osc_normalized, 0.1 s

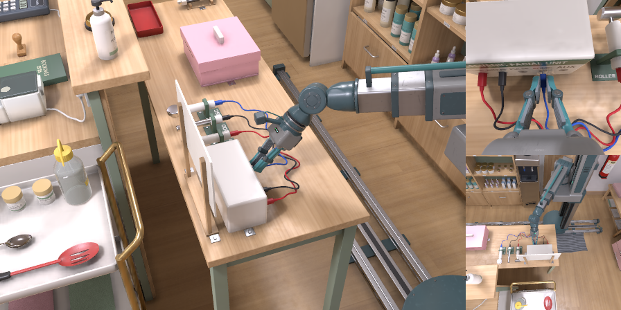R 327 627 58, -1 64 -77, 100 2 0, 11. Camera -563 936 988, 70 -19 -69, -29 -96 -3

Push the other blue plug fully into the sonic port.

[0.000, 0.022, -0.001, 0.000, 0.000, 0.000, 1.00]
